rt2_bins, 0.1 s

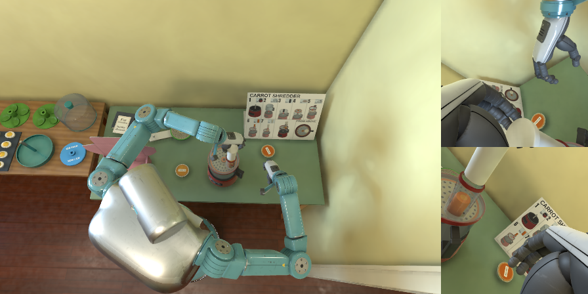R 455 -250 302, 0 0 -100, 77 64 0, 50, tips 15 14 125, 21 79 125, 4 79 126. L 441 -69 415, 1 2 -100, -76 65 1, 43, tips 15 -15 125, 21 -74 125, 4 -73 126. Base. Camera 27 -257 1468, 34 21 -92, 52 -85 0

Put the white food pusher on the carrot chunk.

0 128 128 128 128 128 128 122 128 128 128 128 128 128 128 128 128 127 128 122 128 128 128 180 128 128 128 128 128 128 128 128 128 128 128 128
